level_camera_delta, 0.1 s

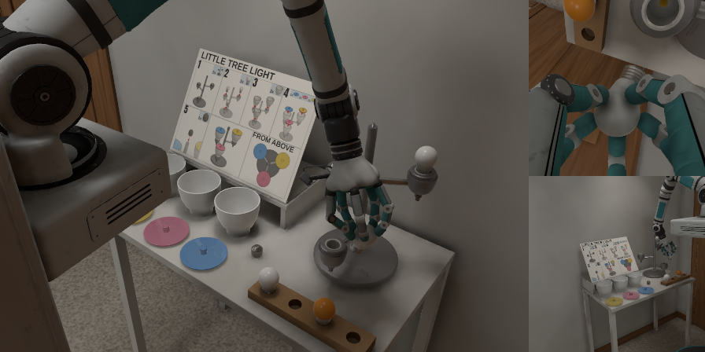R 196 641 771, 23 89 -40, 96 -15 23, 38, tips 0 -25 146, 25 -8 145, 16 22 146, -17 23 146, -25 -9 146. Base. Camera 845, 0 55 83, 100 0 0

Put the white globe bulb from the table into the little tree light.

R478495522481494488485t500507496i492503497m492491494r507491496l511504495
